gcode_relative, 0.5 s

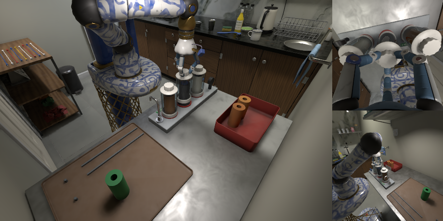R 409 79 219, -1 -1 -100, -66 -76 1, 34, tips 0 -24 145, 21 12 145, -22 13 146. Base. Camera 818 -453 582, -53 52 -67, 73 69 -4

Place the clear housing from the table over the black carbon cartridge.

G91 G1 X-0.3 Y-0.2 Z-16.6 A0.0 B0.0 C0.0 S19.2
M100 (index) 0.1 1.2 0.7
M100 (middle) 0.4 0.9 -0.3
M100 (base) 0.3 0.0 0.0
